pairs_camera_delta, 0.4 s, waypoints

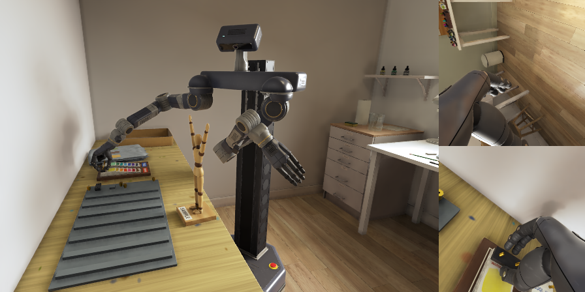R -590 111 1343, -4 96 27, -95 4 -30, 25, tips 14 28 124, 24 68 125, 6 68 125, -10 42 56, -22 41 51. L 251 94 960, 66 54 52, -21 -53 82, 96, tips 15 12 123, 21 -106 124, 4 -106 125, -13 -107 122, -28 -104 102. Base. Camera 533, 1 -96 -27

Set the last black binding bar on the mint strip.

R: position x=+9 y=-16 z=-31 rotation rx=+0.1 ry=+0.0 rz=+0.0 grip=+2 thumb thumb_x=+0 thumb_y=-2 thumb_z=+0 index index_x=+0 index_y=-1 index_z=+0 middle middle_x=+0 middle_y=-1 middle_z=+0 ring ring_x=+0 ring_y=-2 ring_z=+5 little little_x=+0 little_y=-3 little_z=+4 | L: position x=+0 y=+0 z=+0 | base forward=+0 left=+0 turn_left=+0.0
